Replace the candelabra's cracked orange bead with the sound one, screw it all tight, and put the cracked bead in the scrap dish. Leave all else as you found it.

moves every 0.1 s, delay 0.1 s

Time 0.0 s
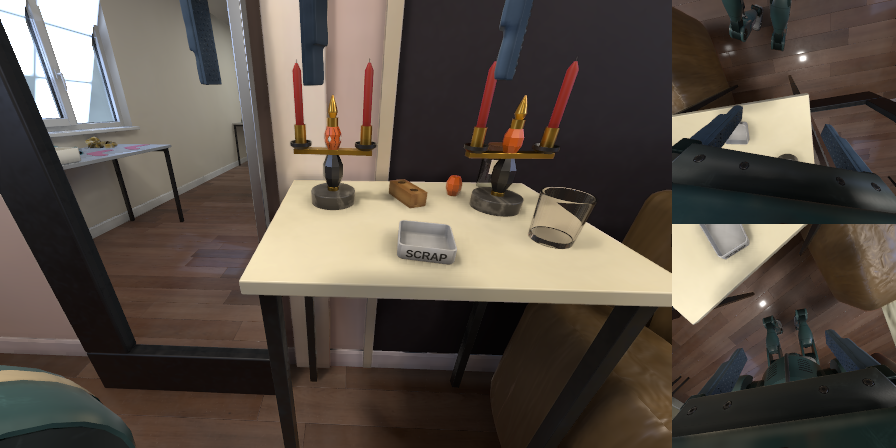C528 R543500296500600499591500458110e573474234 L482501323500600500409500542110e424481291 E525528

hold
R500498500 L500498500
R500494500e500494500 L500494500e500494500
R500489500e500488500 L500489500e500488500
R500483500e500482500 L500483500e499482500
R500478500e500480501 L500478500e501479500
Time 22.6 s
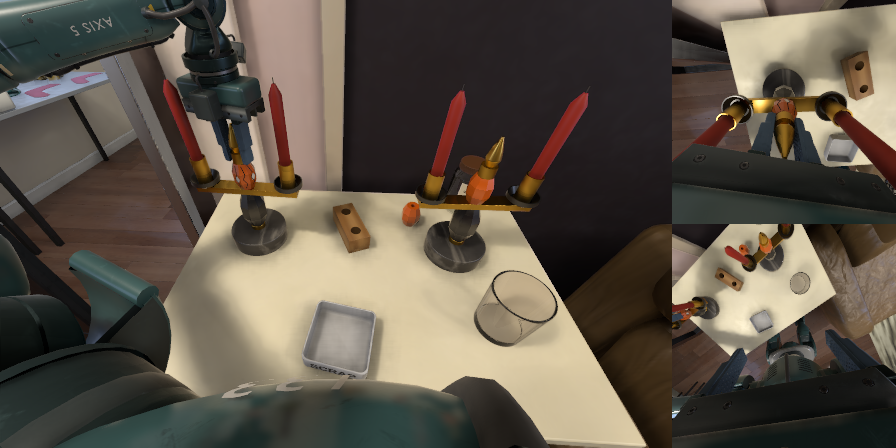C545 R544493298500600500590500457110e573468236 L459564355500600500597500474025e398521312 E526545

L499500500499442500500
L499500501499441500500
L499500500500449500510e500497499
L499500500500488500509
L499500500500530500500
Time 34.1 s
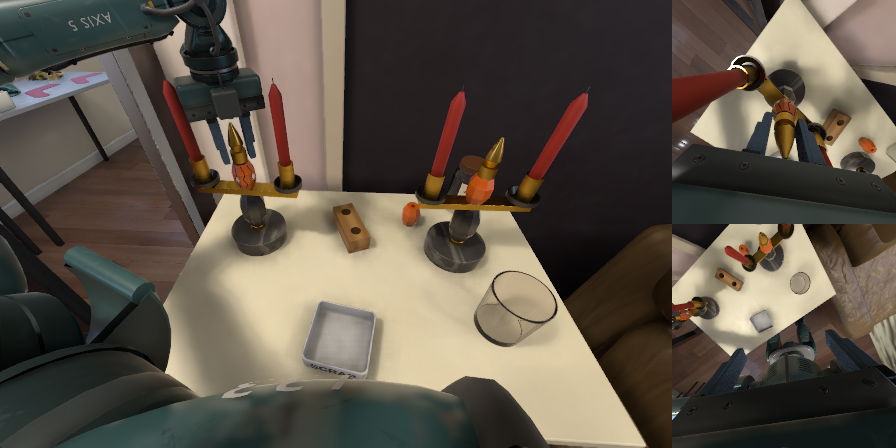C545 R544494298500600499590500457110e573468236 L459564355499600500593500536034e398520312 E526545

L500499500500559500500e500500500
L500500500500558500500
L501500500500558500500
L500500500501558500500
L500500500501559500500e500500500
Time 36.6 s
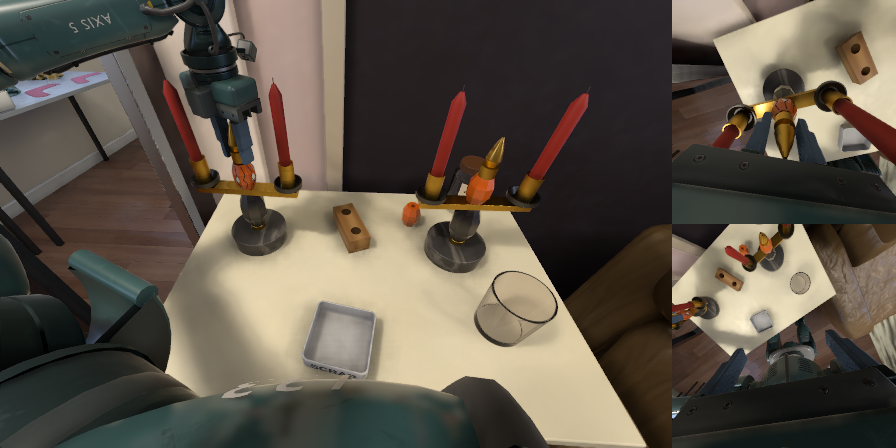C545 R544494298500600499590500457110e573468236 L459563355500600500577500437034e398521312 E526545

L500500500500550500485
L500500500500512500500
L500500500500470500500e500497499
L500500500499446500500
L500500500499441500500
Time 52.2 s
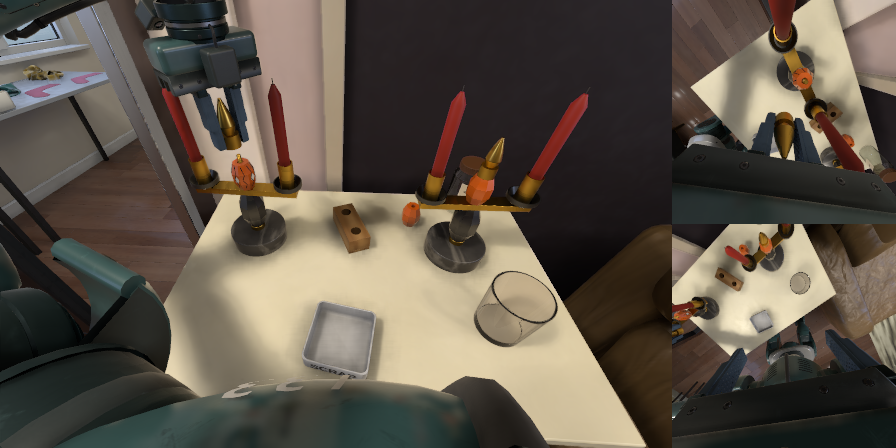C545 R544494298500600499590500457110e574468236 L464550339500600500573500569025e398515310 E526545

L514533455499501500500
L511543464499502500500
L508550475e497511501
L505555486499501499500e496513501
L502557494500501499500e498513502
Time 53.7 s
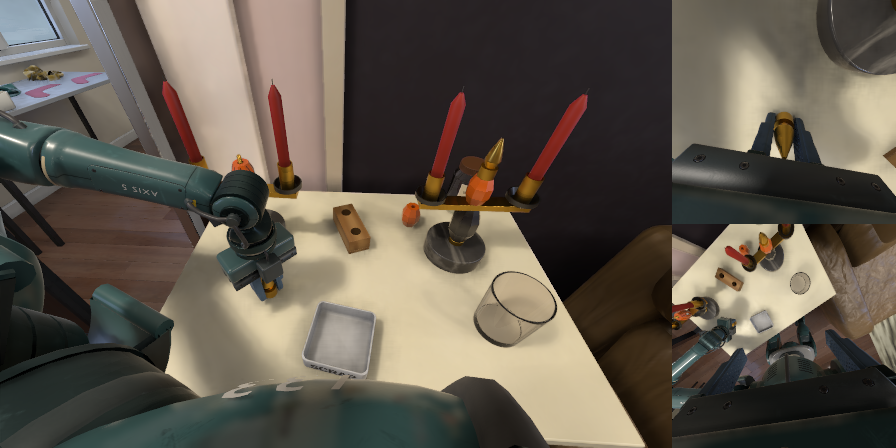C545 R544494298500600500590500457110e574468236 L470612319500600500576500565025e399534316 E526545

L500502501
hold
hold
L500501500499500500519
L500500500
L500499500
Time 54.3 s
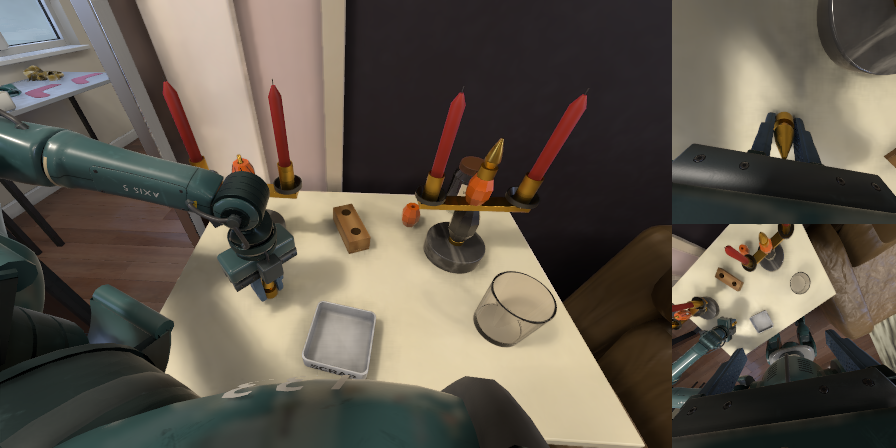C545 R544494298500600500590500457110e574468236 L470613320500600500576500565029e399534316 E526545

L500497500
L500491500500501500500
L500483500500502500500
L500469500500504500500
L500456500500506500511
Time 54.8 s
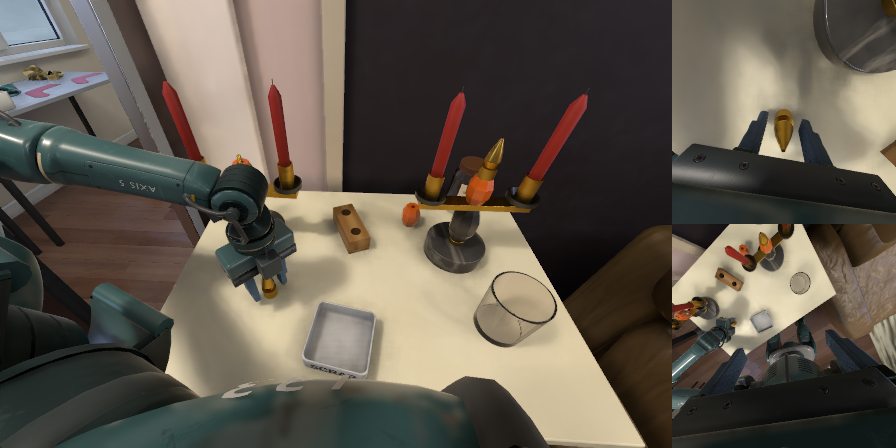C545 R544494298500600499590500457110e574468236 L470609319500600500577500564044e398533315 E526545

L500449501500507500500
L499447503500507500500
L497448509500507500500e497487494
L495449515500507500500e498487495
L494450520500507500500e500487497
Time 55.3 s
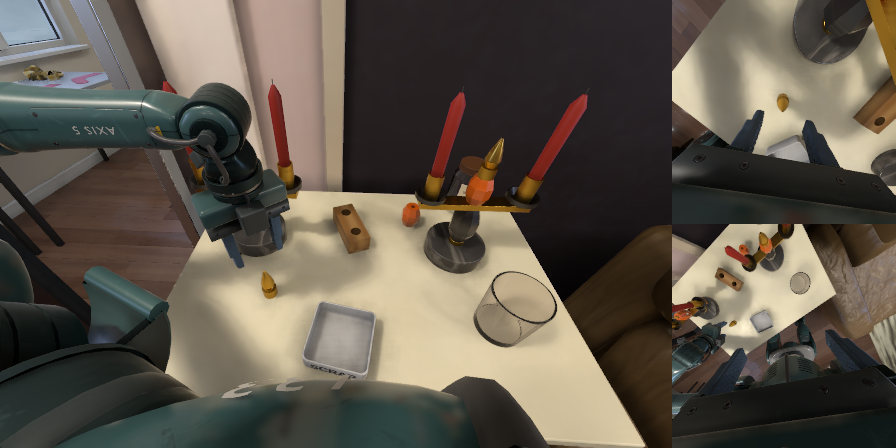C545 R544494298500600499590500457110e574468236 L470583321500600500584500555055e395528311 E526545

L493450522500507500500e502487499
L493450523500507500500e505486501
L493452523500507500500e508485503
L491456528500507501500
L489463534500507501500
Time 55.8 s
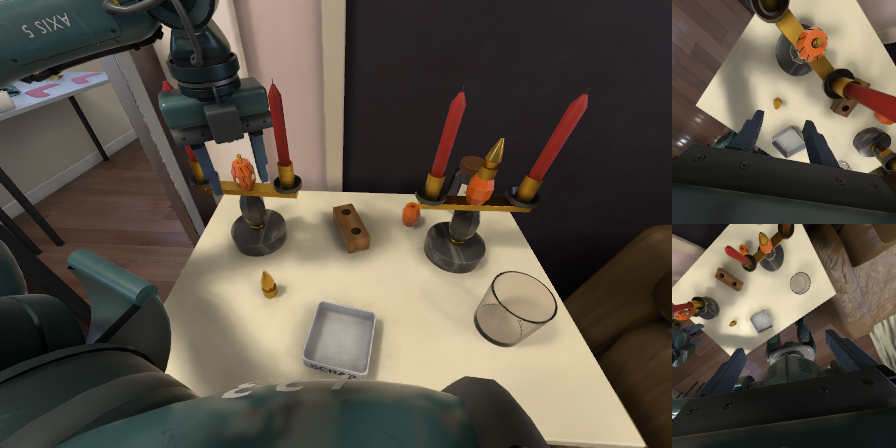C545 R544494298500600500590500457110e574468236 L466557332500600500590500544055e396521311 E526545

L487477541500507500500
L486493545500507500500
L488512537501507500500
L492525525501506500500
L496528513501505500500
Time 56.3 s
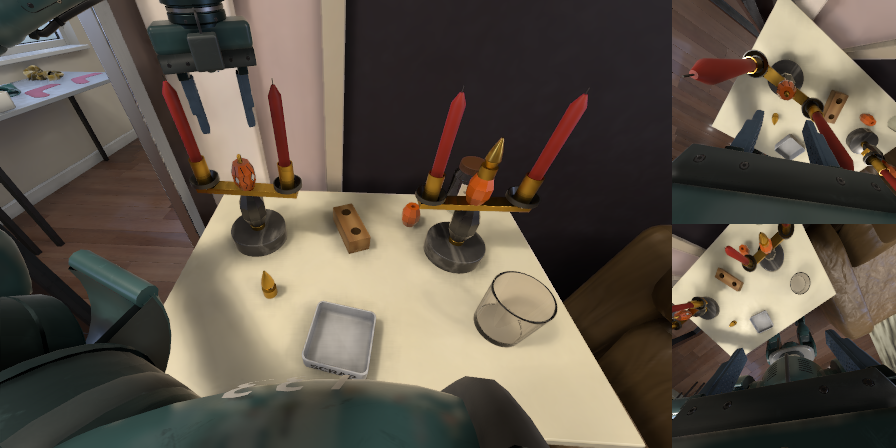C545 R544494298500600500590500457110e574468236 L460548352500600499595500532055e400519313 E526545

L499522504
L500512500
L500504499500500500500
hold
L500500500
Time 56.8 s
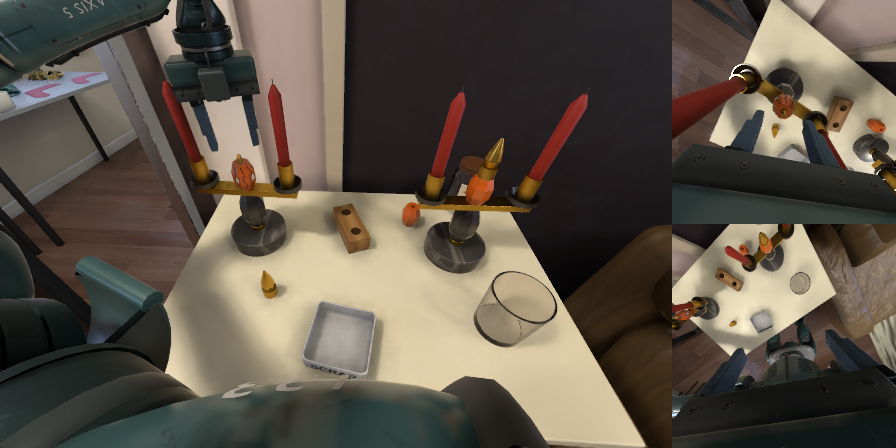C545 R544494298500600500590500457110e574468236 L459557355500600500596500527055e399522314 E526545

L500501500
L500508500500499500500
L500517500500497500500
L500527500
L500533499e495508497
L500531500e497505498
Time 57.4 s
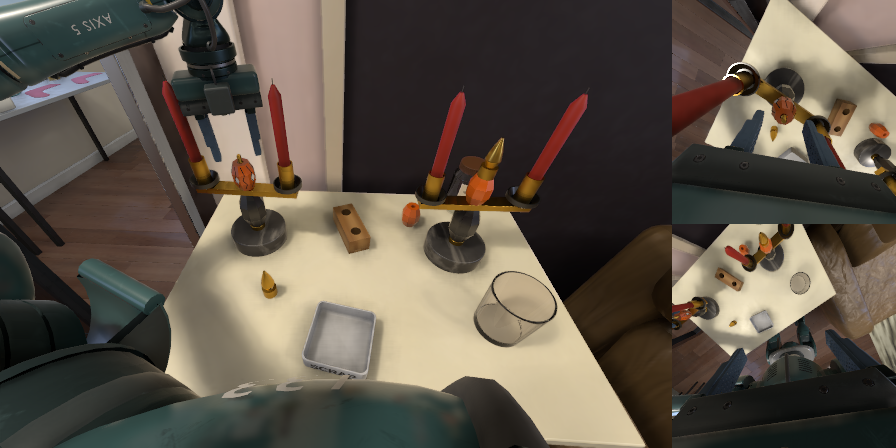C545 R544494298500600500590500457110e574468236 L459564355500600500596500530055e398524313 E526545

L500522500
L500512500
hold
hold
L500500500500500500477
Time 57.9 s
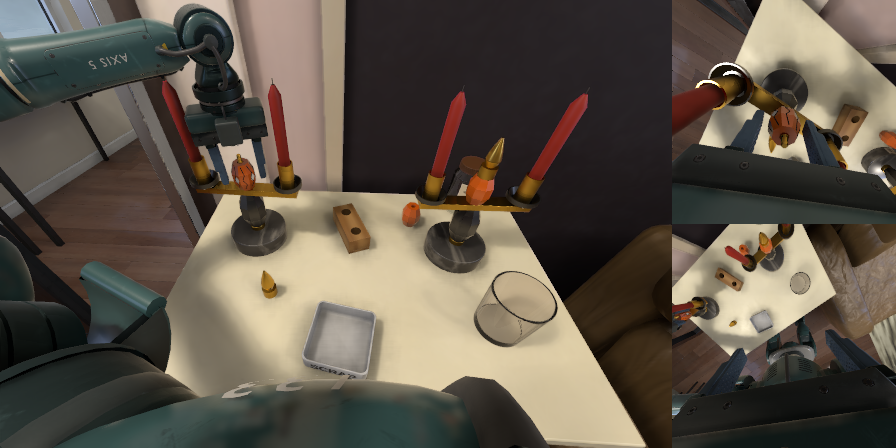C545 R544494298500600499590500457110e574468236 L459574355500600500596500530055e397526313 E526545

hold
hold
hold
hold
hold
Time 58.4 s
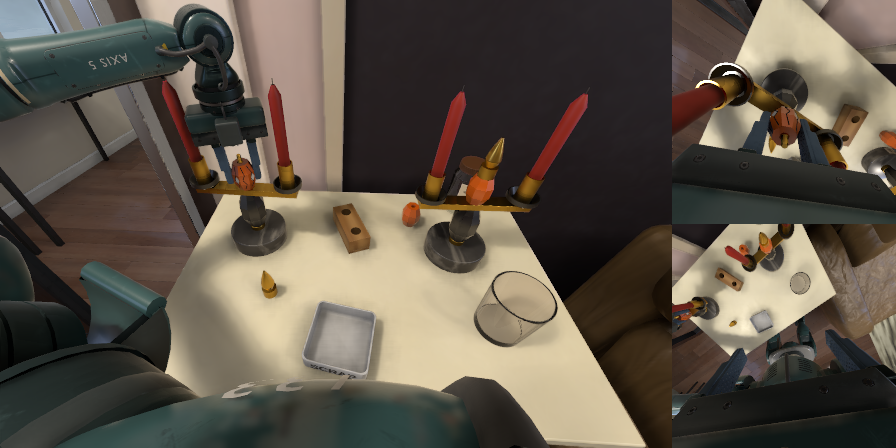C545 R544494298500600500590500457110e574468236 L459574355500600500596500530038e397526313 E526545

L500500500500500500494
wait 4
L500492500
L500482500
L500466500
L501455500500499500500
L501450498
L502456494
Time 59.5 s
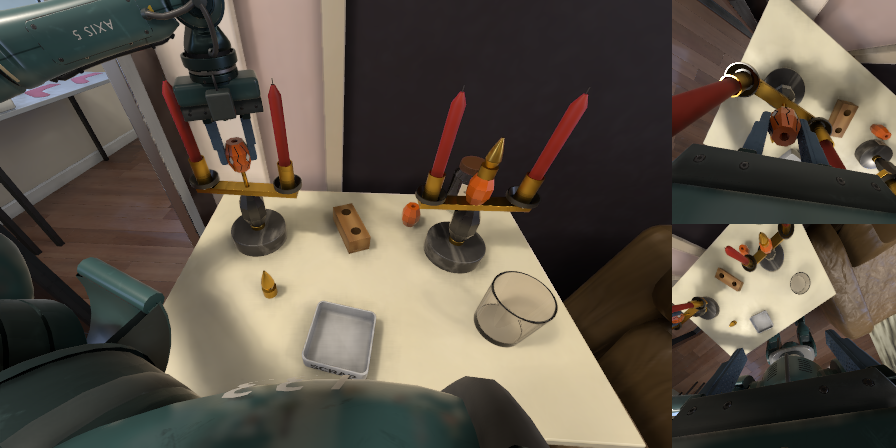C545 R544494298500600499590500457110e574468236 L459561355500600500595500530038e398523313 E526545

L505474483
L509493472
L512511461e492500492
L514521456e492504493
L516526454500499500500e494507496
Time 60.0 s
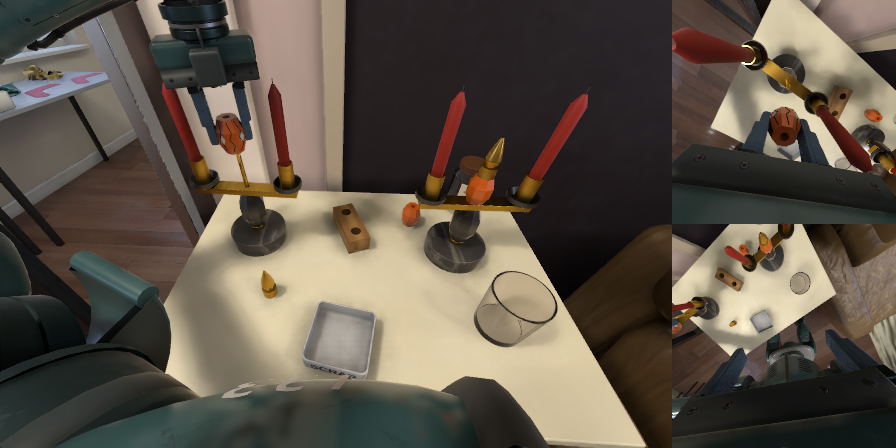C545 R544494298500600499590500457110e574468236 L463551344500600500595500531038e398520312 E526545

L519527454e497504499
L522527455
L526527457
L530527461499500500500
L533527464
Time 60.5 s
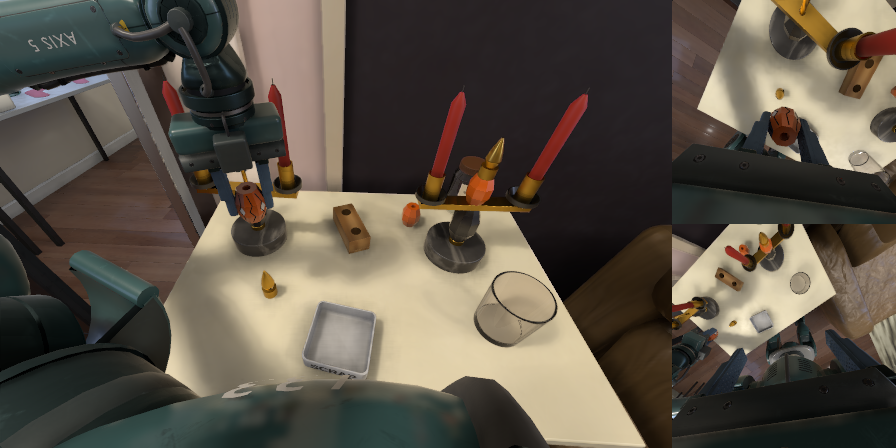C545 R544494298500600499590500457110e574468236 L473565321500600501595500531038e399520313 E526545

L537526467499499500500
L539526469e548483526
L541526471e557484525
L540527472e561489522
L535533477e557500520
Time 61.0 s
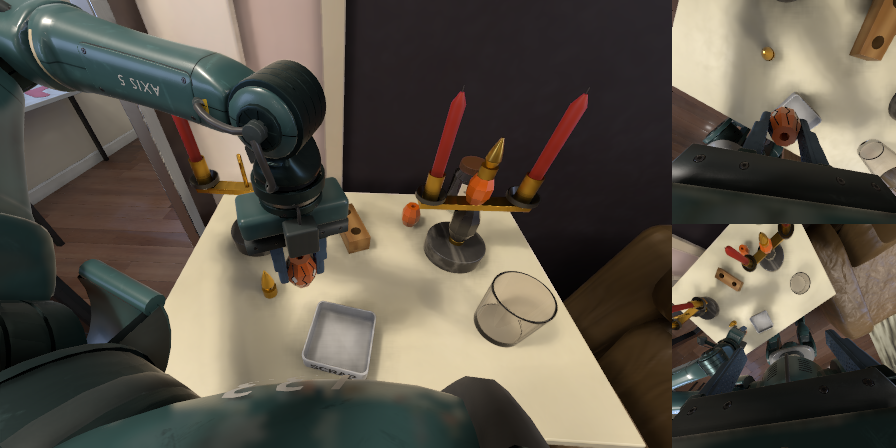C545 R544494298500600499590499457110e574468236 L491579304499600500595501532038e421512325 E526545

L527537483e548509516
L515533490e531513511
L506524496e515511506
L501512500500499499500e504506502
hold
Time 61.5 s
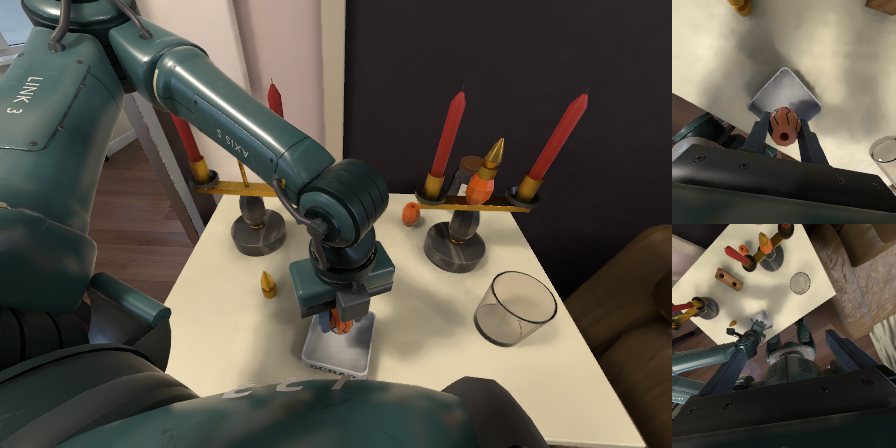C545 R544494298500600500590500457110e573468236 L503594296499600500595501532038e442515332 E526545

hold
hold
L500508500
L500516500
L500524500
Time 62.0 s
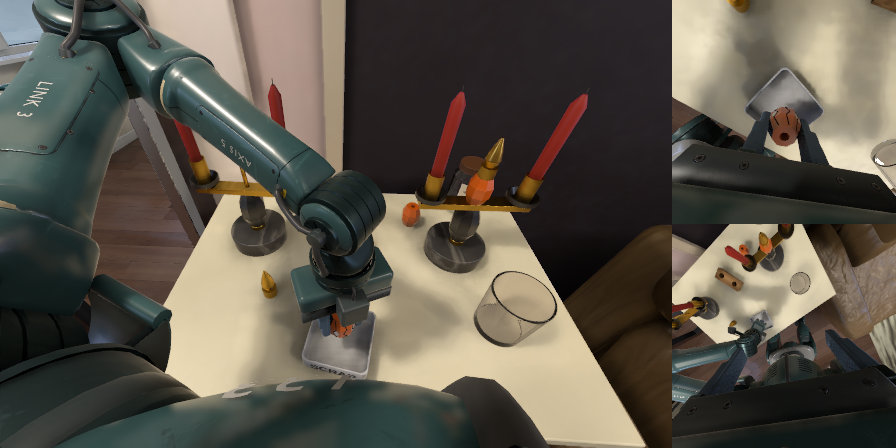C545 R544494298500600500590500457110e574468236 L503598296500600500594500533038e442517333 E526545

L501526500
L500522500
L500513501
L500506500
hold
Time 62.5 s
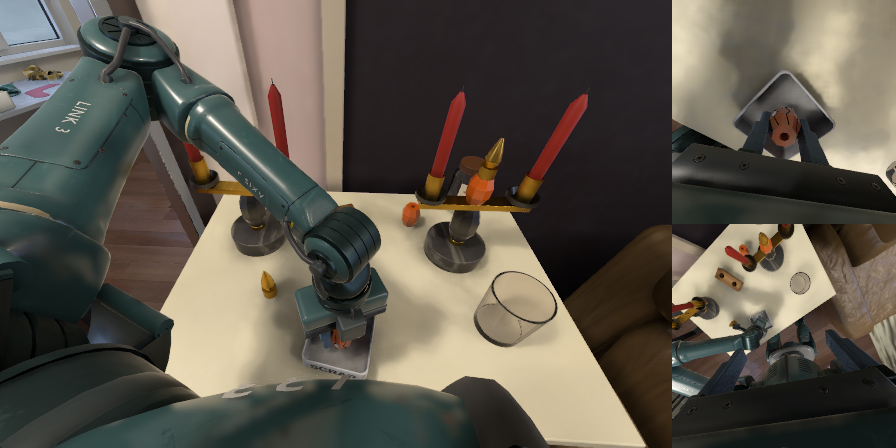C545 R544494298500600500590500457110e574468236 L503608296500600500594500533038e445523335 E526545

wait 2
L500501500500500500511
L500500500
hold
L500498500
L500491500
L500481500500498500500e496486496
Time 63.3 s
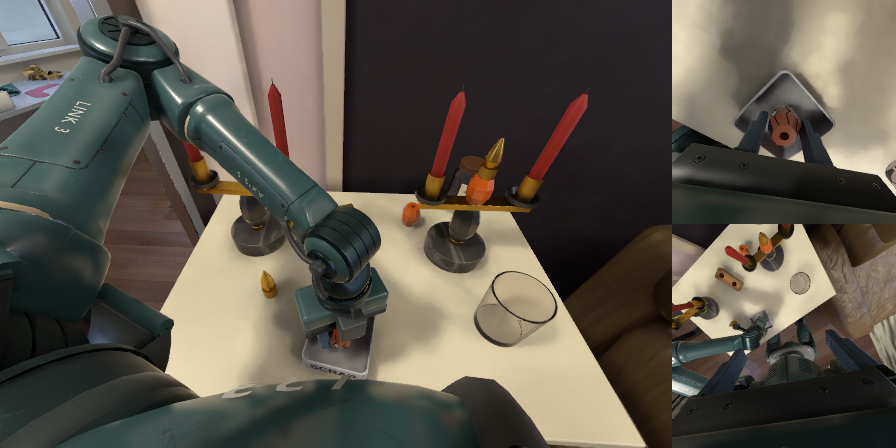C545 R544494298500600499590500457110e574468236 L503607296500600500594500533048e445523335 E526545

L500466501500495500500e491477493
L501456504500493500504
L504459515500493500500
L506469529500493501500
L510481543499492501500
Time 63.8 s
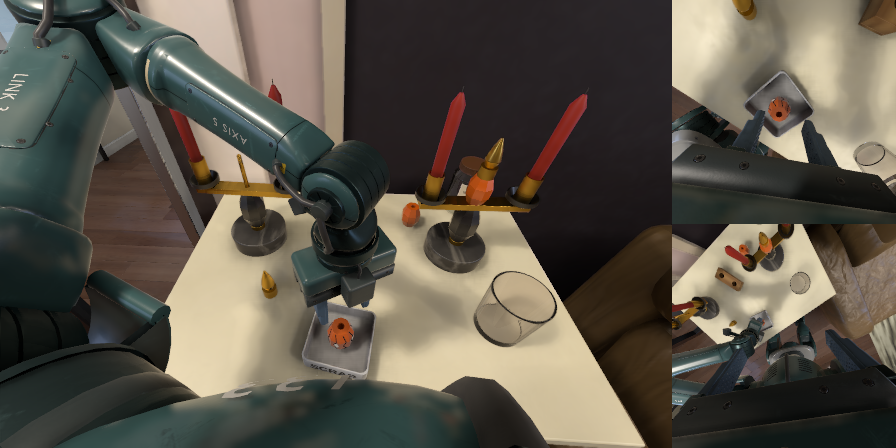C545 R544494298500600500590500457110e574468236 L504589300500600501591499542053e439514332 E526545

L512489551499492500500
L512494554500492500500
L512494555501493500500e502501501
L514494555501493500500e509501502
L517494555501493500500e515502503
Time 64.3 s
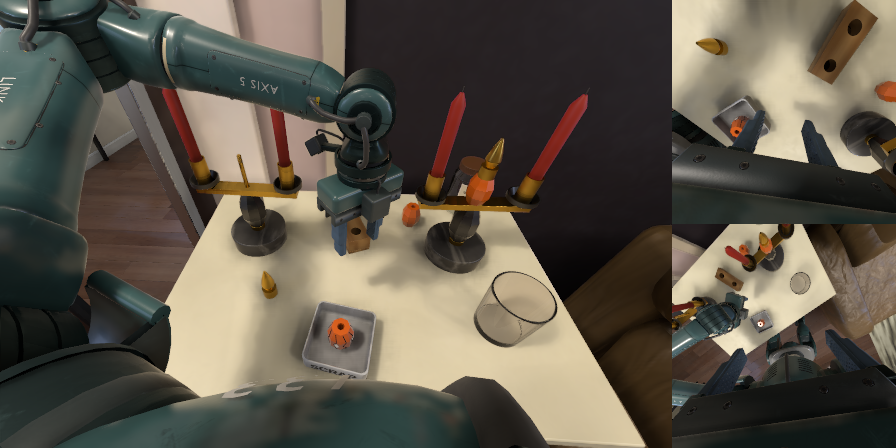C545 R544494298500600500590500457110e574468236 L510584327500600499584500554053e436515331 E526545

L521495553501494500500e522502504
L525496551501496500500
L529496548
L533498546
L536502543
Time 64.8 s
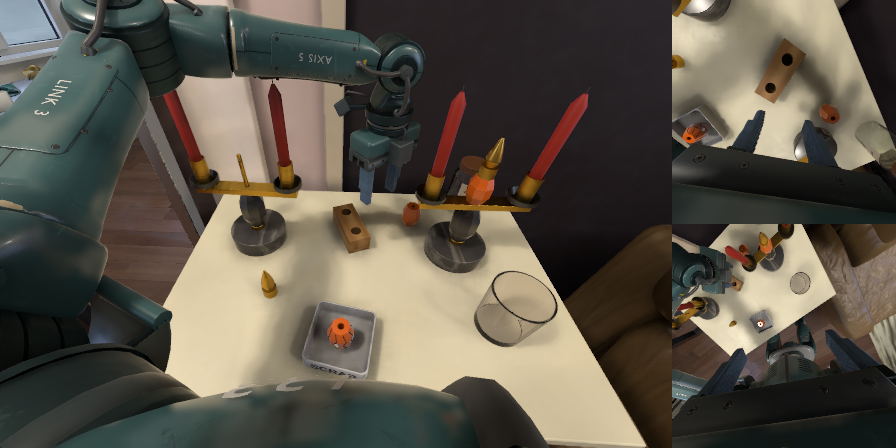C545 R544494298500600500590499457110e574468236 L522581354500600500580501561053e448516333 E526545

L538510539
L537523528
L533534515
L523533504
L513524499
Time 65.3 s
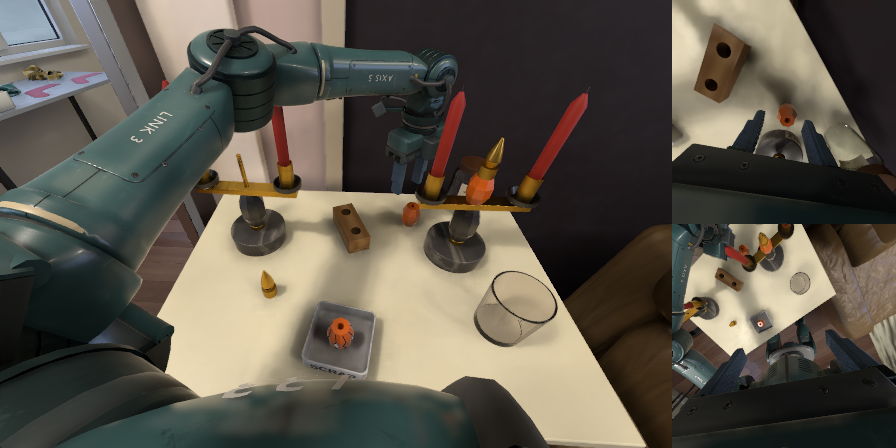C545 R544494298500600500590499457110e573468236 L540591368499600499580501560053e473526332 E526545

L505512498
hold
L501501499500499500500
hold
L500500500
